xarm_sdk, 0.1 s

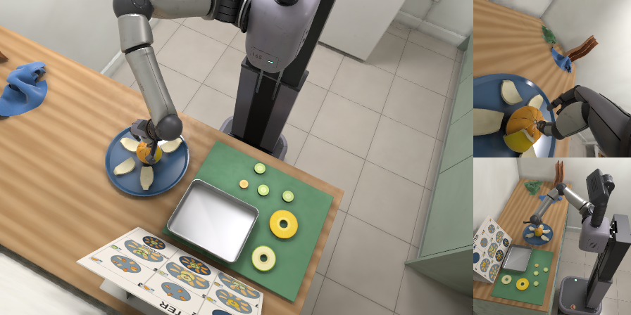R 471 -222 110, -1 -4 -100, -8 -100 5, 14, tips 13 20 104, 13 57 106, 5 36 62, -8 34 56. Base. Camera 800 160 1016, -42 -11 -90, -44 89 10
arm.set_servo_cartesian([470.8, -222.4, 109.9, 177.4, 0.4, -4.6])
arm.set_gripper_position(145)
arm.move_thumb(12.9, 20.1, 104.4)
arm.move_index(13.0, 56.6, 105.7)
arm.move_middle(5.4, 36.2, 62.3)
arm.move_ring(-8.4, 33.7, 55.7)
base.move(0.0, 0.0, 0.0)

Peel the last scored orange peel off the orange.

arm.set_servo_cartesian([471.2, -214.2, 105.6, 185.0, 0.3, -4.6])
arm.set_gripper_position(101)
arm.move_thumb(12.8, 22.7, 104.4)
arm.move_index(13.0, 53.5, 105.1)
arm.move_middle(5.4, 36.2, 62.4)
arm.move_ring(-8.4, 33.7, 55.8)
base.move(0.1, -0.1, 0.0)
